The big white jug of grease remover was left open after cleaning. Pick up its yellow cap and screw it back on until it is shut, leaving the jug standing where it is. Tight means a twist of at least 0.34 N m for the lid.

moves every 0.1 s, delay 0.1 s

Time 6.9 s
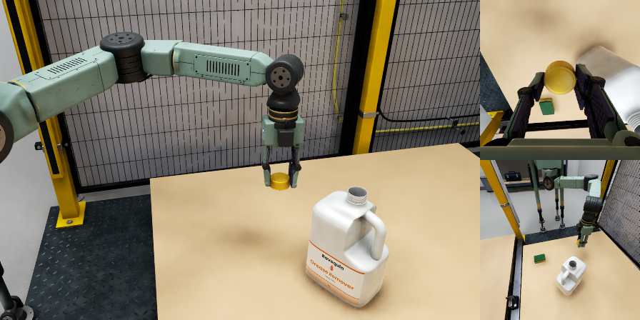C531 R527632450500600493599501515046e439571476

R548476478499470499500
R548478478499473498500
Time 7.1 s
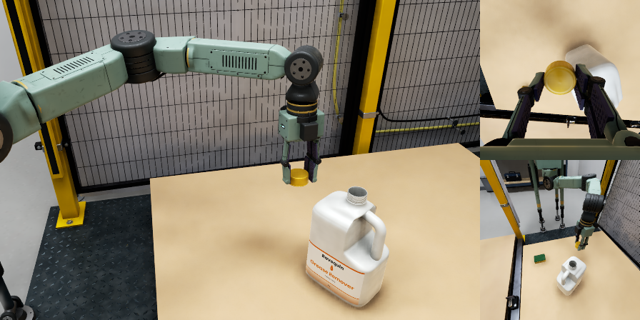C531 R540626445502600492591501542046e452567465

R549480479500476498500
R545485482500481498500
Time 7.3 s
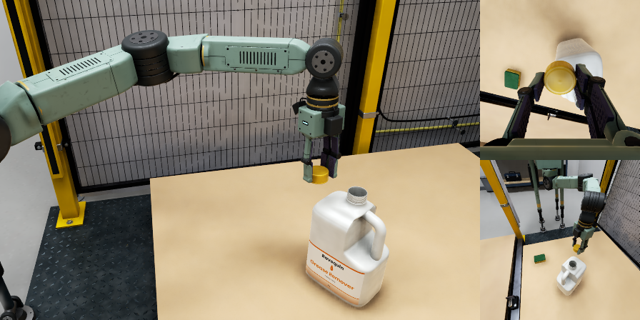C531 R547622441504600492583501555046e455567461

R539489484500486499500
R530492488501492498500
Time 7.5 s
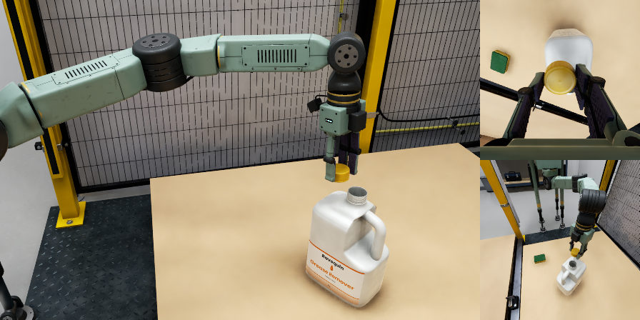C531 R557619437506600492575501567046e463566449

R521495491501496499500
R511498498501499499500
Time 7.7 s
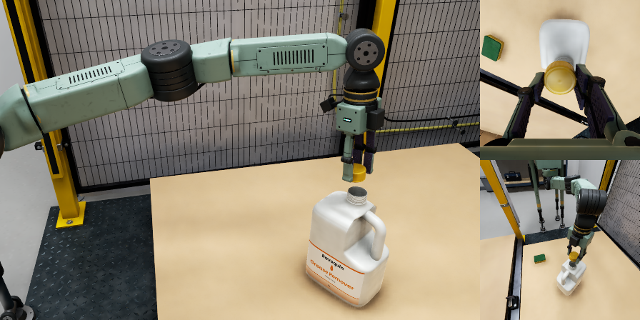C531 R563617433507599492570501572046e469566438

hold
R501501501
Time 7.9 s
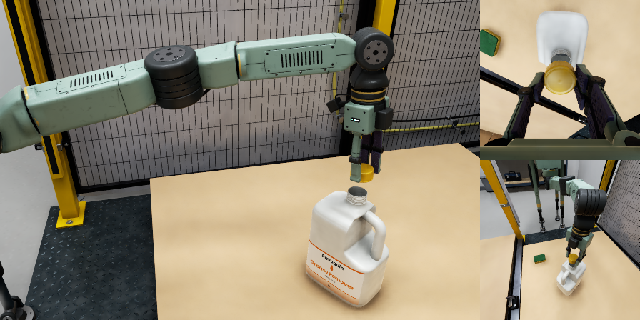C531 R566616433507599492569501573046e472566431

hold
R500501500
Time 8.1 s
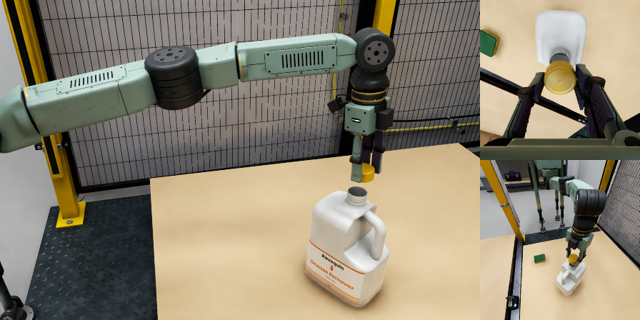C531 R566616433507599493569500572046e472566431

R499506501503500502500
R498512501505500504500
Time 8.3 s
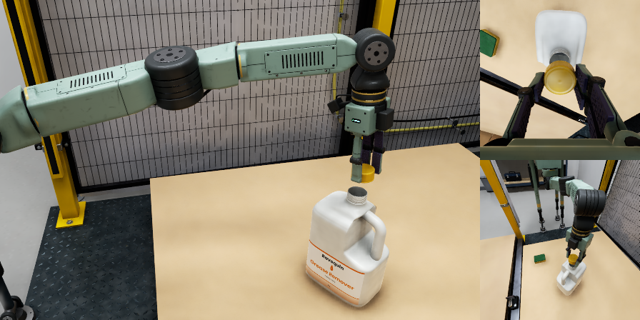C531 R566616433508599493569500572046e472567431

R498516500505500505500
R499517500504500503500
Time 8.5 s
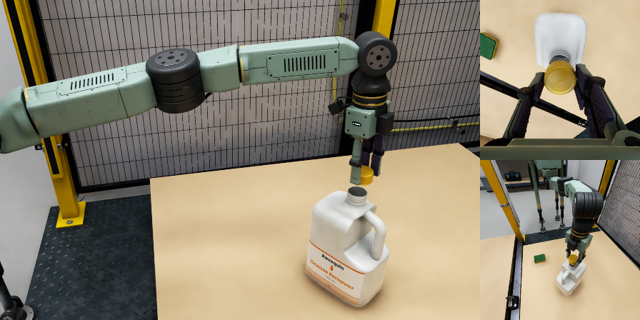C531 R566618433505600496569499572046e473568428

R499515500503500502500
R500512501
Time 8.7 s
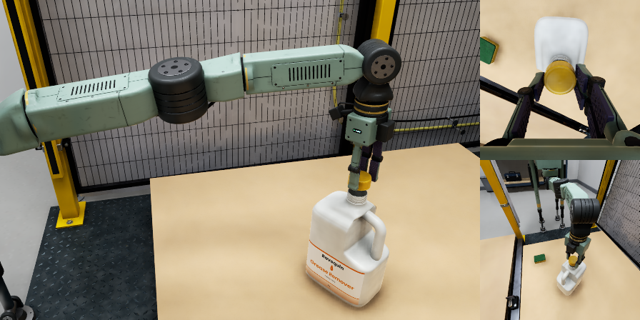C531 R565623433502600500569499572046e474570424

R500509499
R500508501
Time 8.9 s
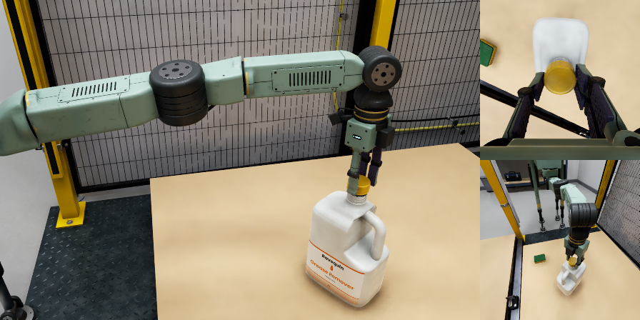C531 R565625433501600500569499572046e475571423

R500507501
R500508500
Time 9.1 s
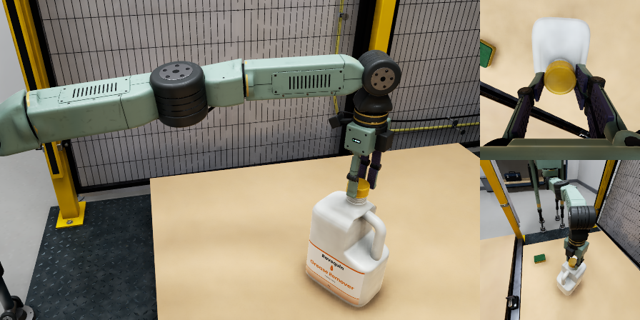C531 R565627433501600500569499572046e474572425

R500507500
R500506500
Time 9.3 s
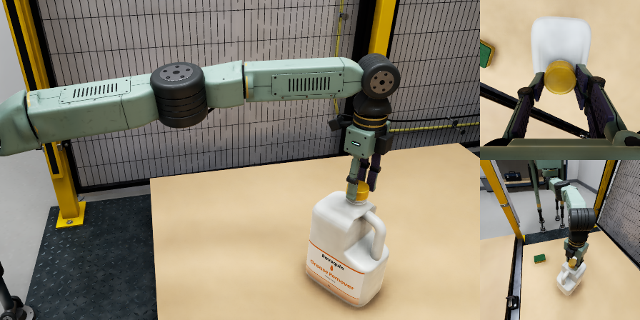C531 R565628433501600500569499572046e474572425

R500504500500500501500
hold
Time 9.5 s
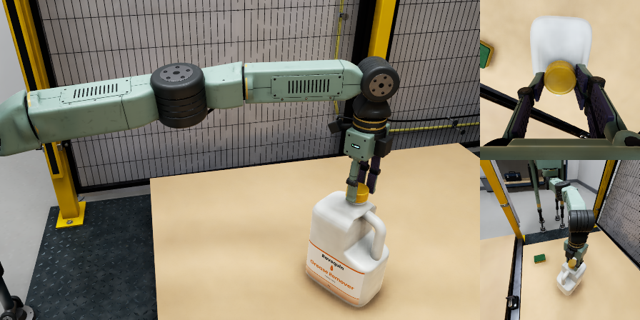C531 R565629433502600500569499572046e474573426

hold
hold
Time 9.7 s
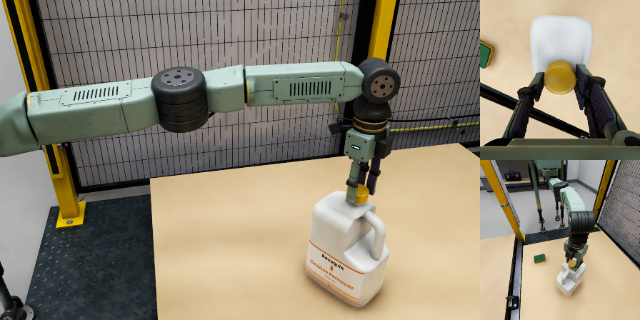C531 R565630433501600499569500572046e475574423

R500503500501504500500
R500506500501511500500
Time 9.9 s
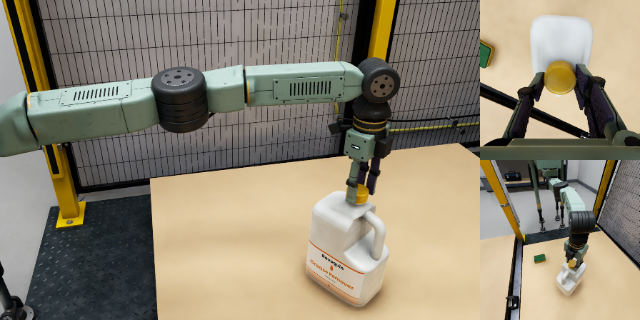C531 R565630433501600499569500572046e475574423

R500509500502523500500
R500512500502536500500
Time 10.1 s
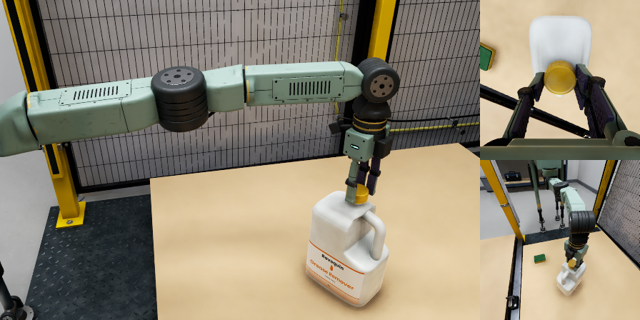C531 R565630433501600499574500568046e475574423

R500513500502549500500
R500513500502557500500
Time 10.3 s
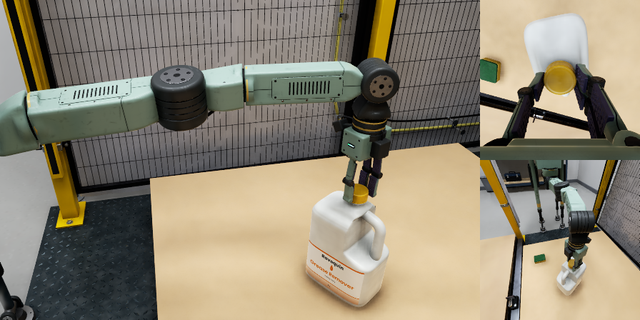C531 R565630433501600499588500548046e475574424

R500513501502561500500
R500513501501562499500
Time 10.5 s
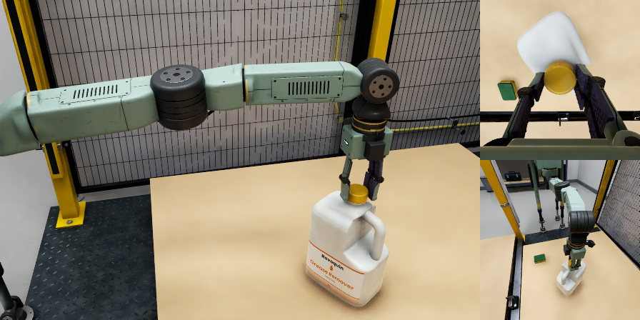C531 R565630433500600499599500511046e475574425

R500513502501563499500
R500513502501563499500
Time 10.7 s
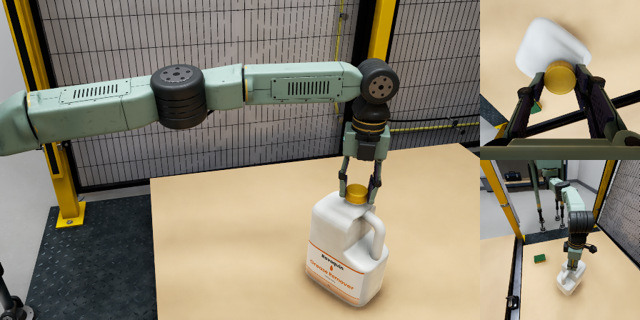C531 R564630433500600500595500468046e474574426

R500513501501562499500
R500513502500562500500
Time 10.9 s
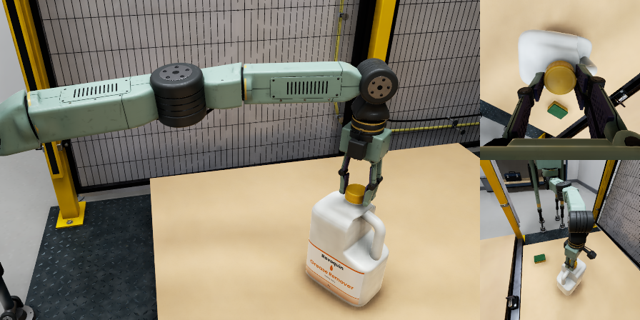C531 R564630433501600501572500430046e474573428

R500513502500563500500
R500513501500562501500
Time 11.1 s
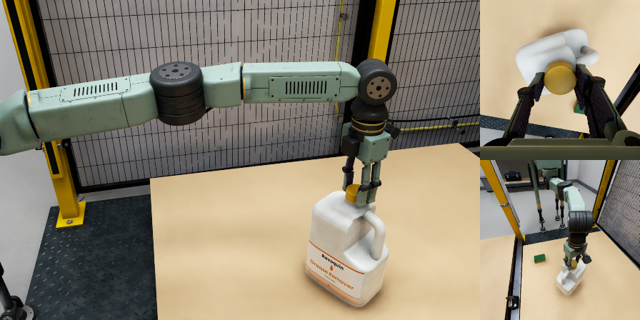C531 R564630433501600501535500406046e474574428

R499513502500563501500
R500513501501561501500
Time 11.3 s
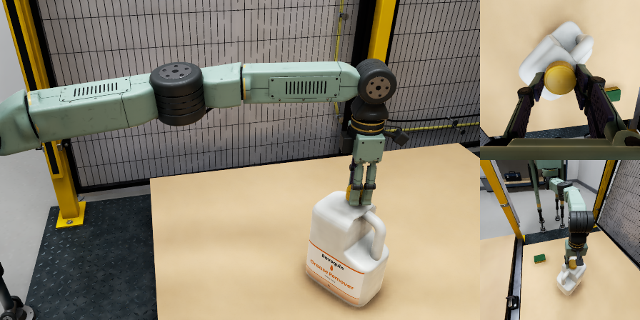C531 R564630434501600500491501400046e474574428

R500513502501561501500
R500513501501563501500
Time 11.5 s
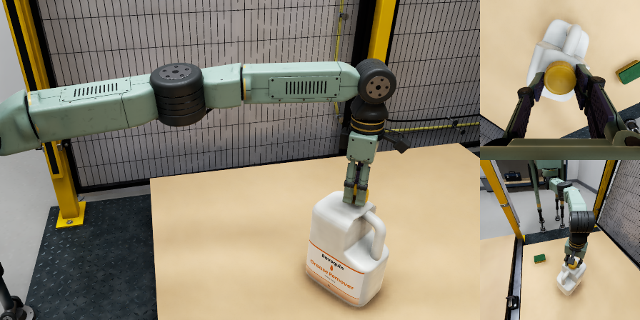C531 R565630434501600500451501413046e474574428

R500513501502563500500
R501513501502561500500
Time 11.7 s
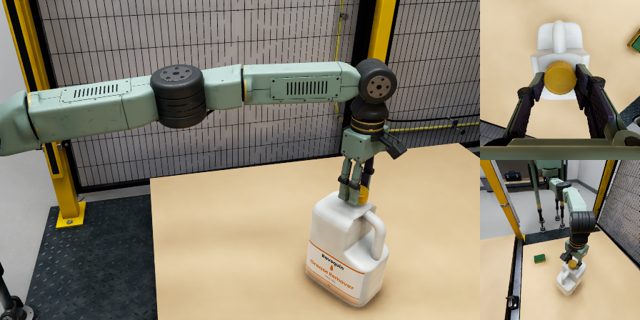C531 R565630434501600499412501452046e474574427

R501513501502554500500
R502513501502545500500
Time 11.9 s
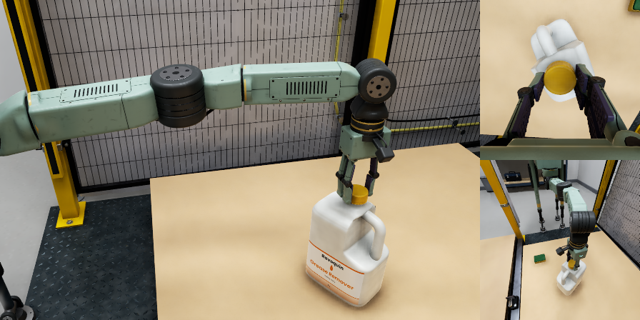C531 R565630434501600499402501482046e474574427

R502513501501535500500
R502513501502526500500
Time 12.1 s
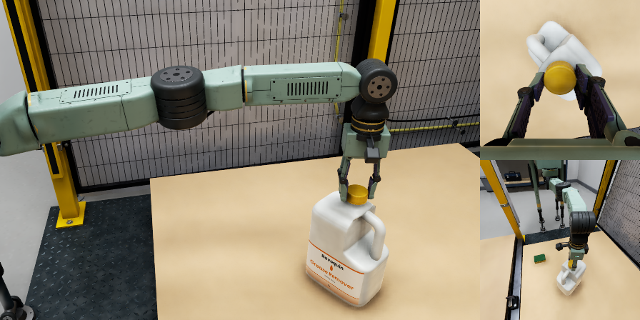C531 R565630434501600499401501515046e474574425

R501513501501519500500
R501513501501515500500
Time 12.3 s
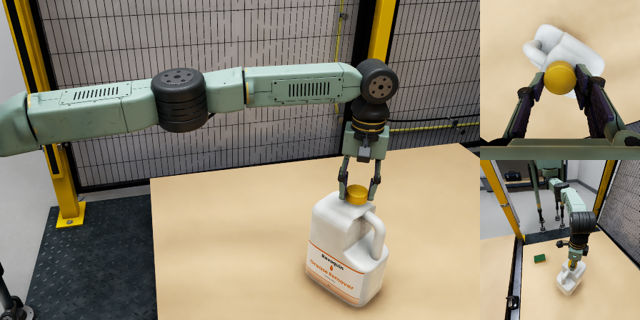C531 R565630434501600499407501537046e475575424

R501513501501514500500
R502512502502513500500
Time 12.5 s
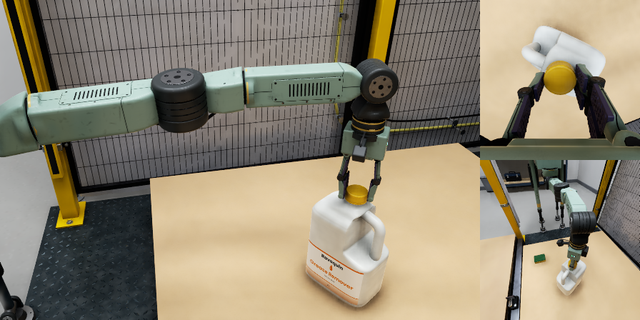C531 R565630433501600499410501543046e475575423

R502512504501510499500
R502512503501507499500
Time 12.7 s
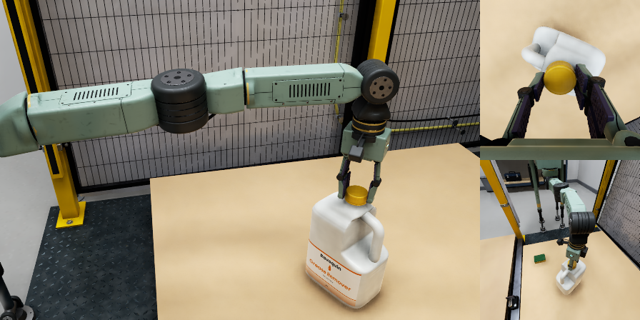C531 R565630433500600499415501552046e475575423

R502512504502506499500
R503512503502505499500
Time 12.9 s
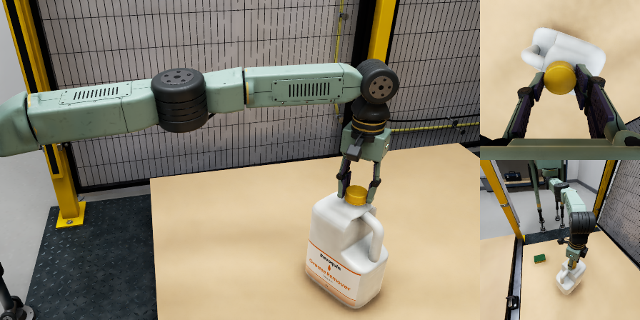C531 R565630433500600499416501555046e475575424

R503512504501505499500
R503512503501506499500
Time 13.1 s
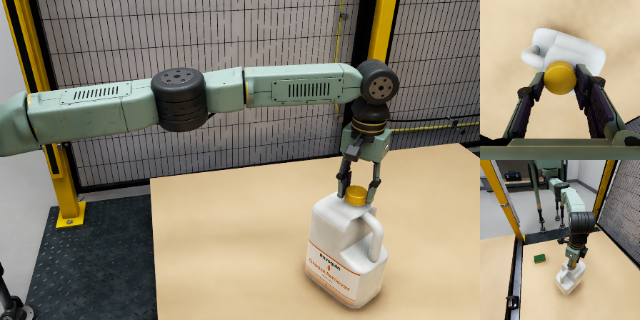C531 R565630433500600499418501557046e475575424

R503512503501506499500
R503512503501506499500
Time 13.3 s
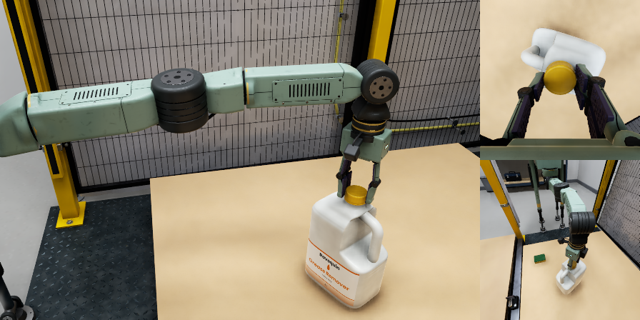C531 R565630433500600499420501560046e475575423

R503512502501505499500
R503512502501505499500
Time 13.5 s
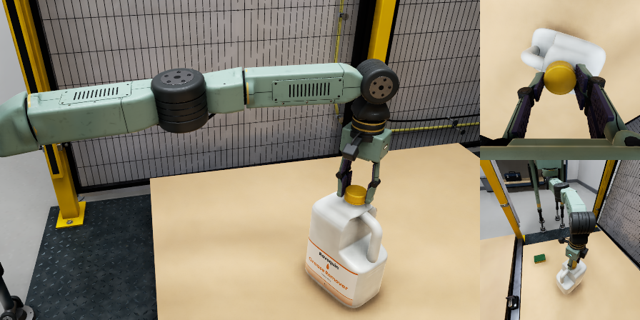C531 R565630433500600499422501562046e475575423

R503512502501506499500
R503512501501506499500
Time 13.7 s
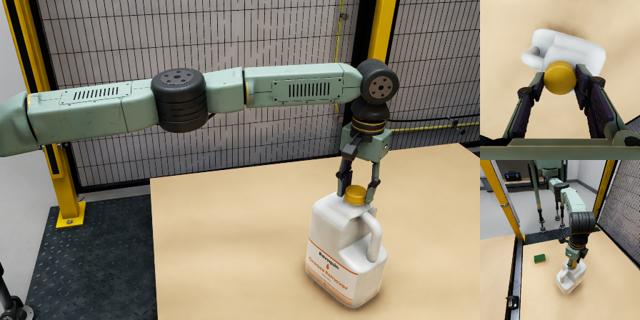C531 R565630434500600499424501565046e475575424

R503512501501506499500
R503512501501506499500
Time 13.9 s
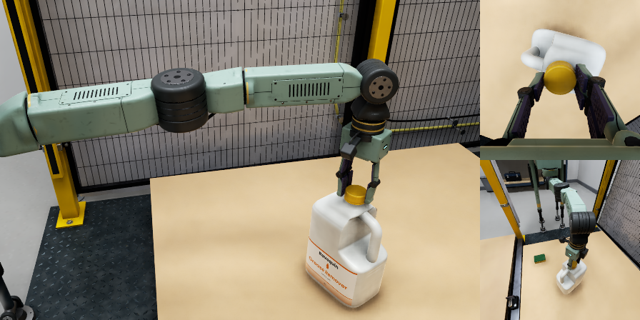C531 R565630434500600499425501566046e475575424

R503512501501506499500
R503512501501506499500
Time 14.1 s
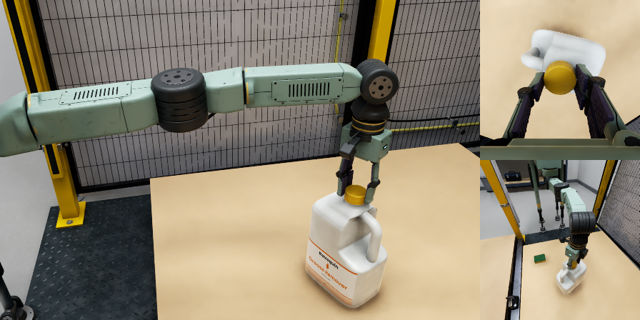C531 R565630434500600499428501569046e475575424

R503512501501507499500
R500502500500499500500
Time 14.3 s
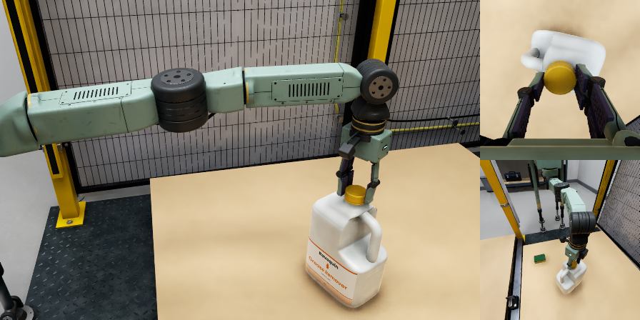C531 R565630434500600499429501570046e475575424

hold
hold
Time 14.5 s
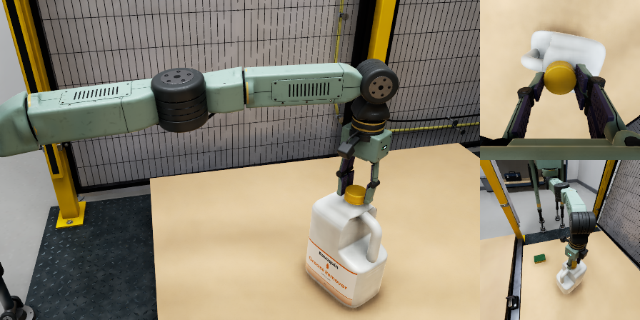C531 R565630434500600499429501571046e475574424

hold
hold
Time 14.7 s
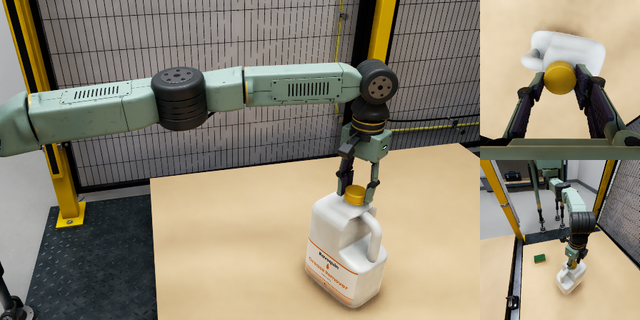C531 R565630434500600499429501570046e474574425

R500500500500500500500
hold
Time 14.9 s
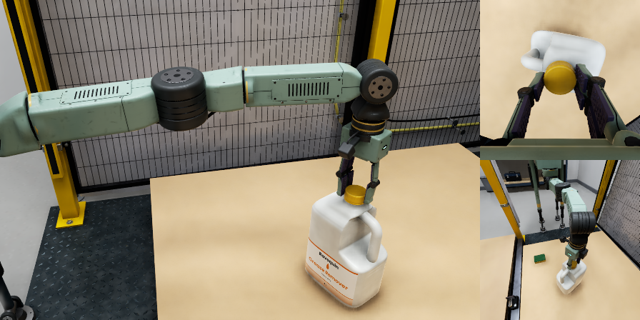C531 R565630434500600499429501570046e474574425

hold
hold
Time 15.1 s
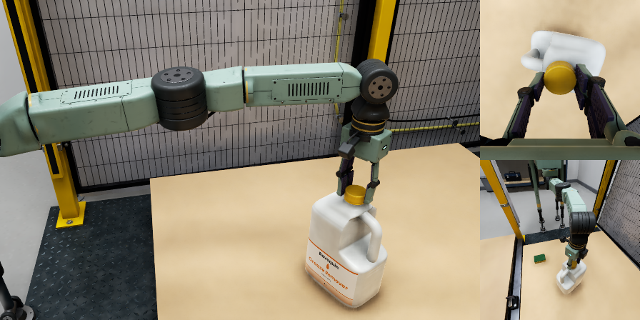C531 R565630434500600499429501570046e474574426

R500500500500500500514
hold
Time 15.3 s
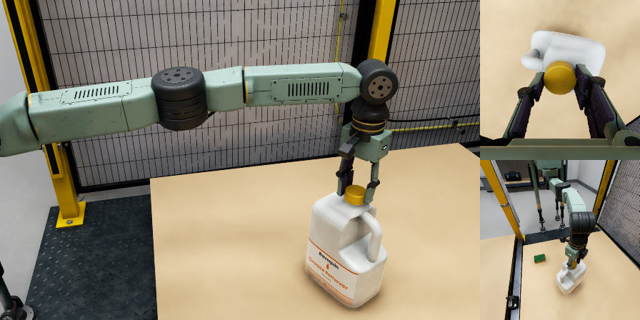C531 R565630434500600499429501570046e474574426

hold
hold
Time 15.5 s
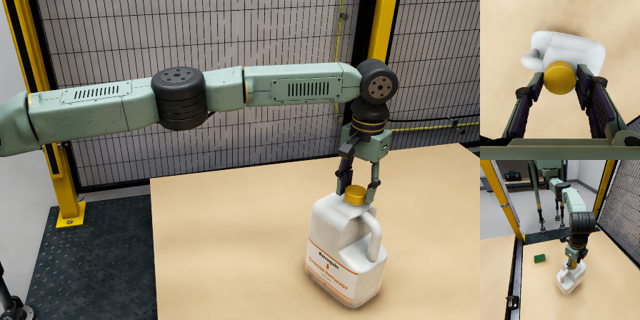C531 R564630434500600499429501570057e474574426

hold
hold
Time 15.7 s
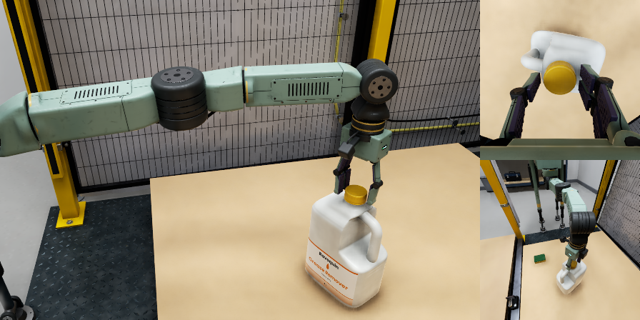C531 R565630434500600499429501570060e474574426

R500498500500500500524
R500492500500499500500
R500482500
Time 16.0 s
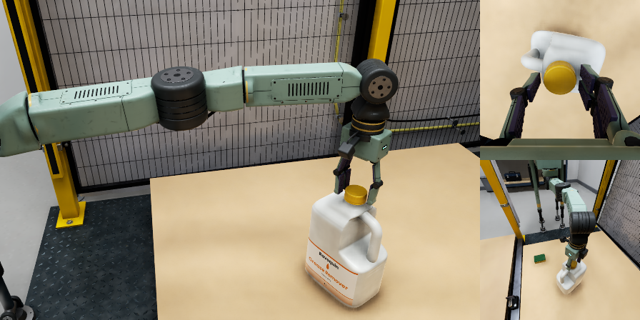C531 R564630434500600499429501570060e474574426

R498470499
R493464498
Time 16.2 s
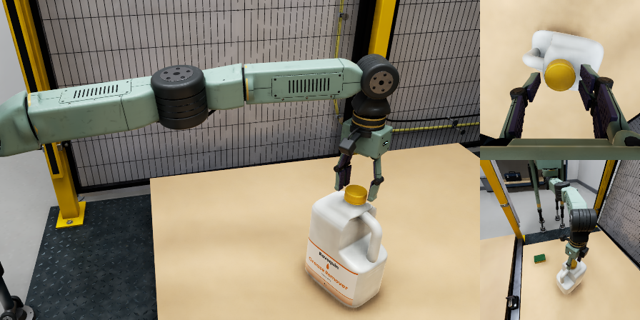C531 R565627434500600499428501570060e475572424

R487461498
R483464497
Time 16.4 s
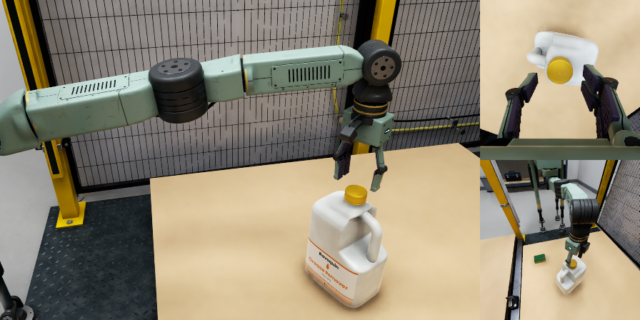C531 R564619433501600499428501570072e474569426

R482471496
R483479497
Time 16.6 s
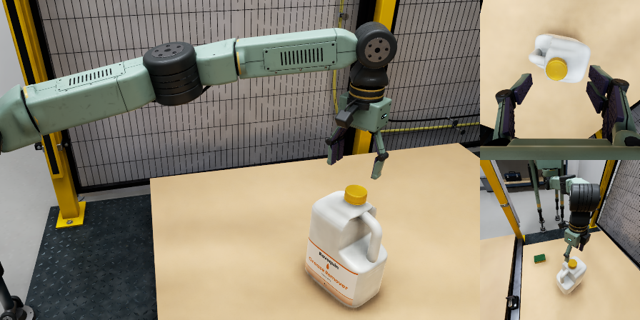C531 R559610432501600500428501570084e469562437

R489489498
hold
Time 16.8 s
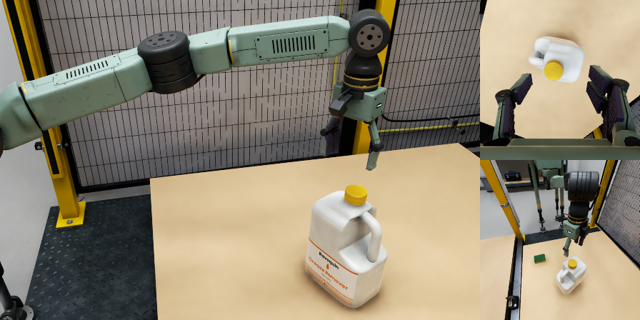C531 R556606432501600500428501570084e467560441

hold
hold
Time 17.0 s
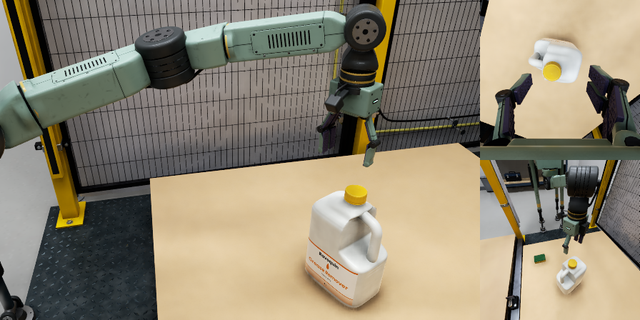C531 R556606432501600499428501570084e467560441

hold
hold
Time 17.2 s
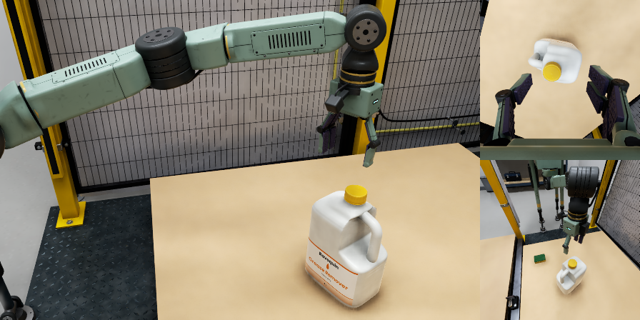C531 R556606432500600499428501570084e467560441

hold
hold
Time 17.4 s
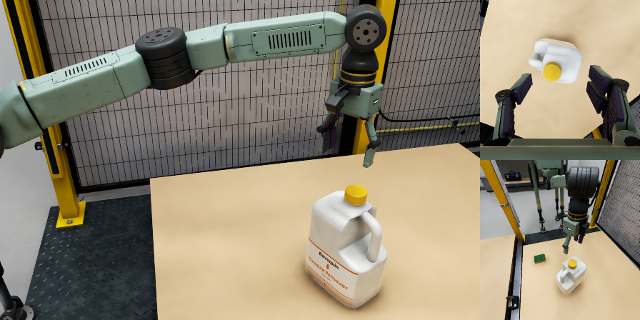C531 R556606432500600499428501570084e467560441

hold
hold
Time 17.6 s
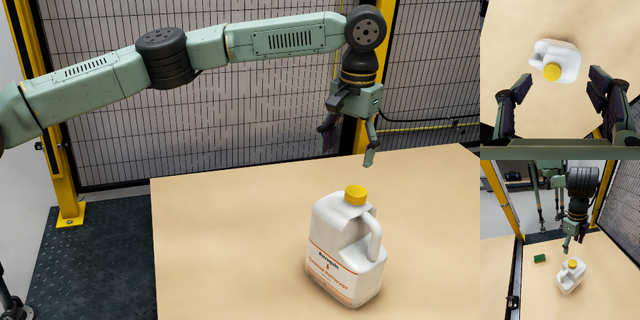C531 R556606432500600499428501570084e467560441

hold
hold
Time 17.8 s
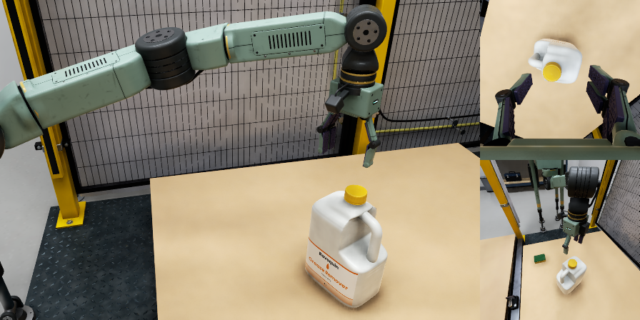C531 R556606432500600499428501570084e467561441

done
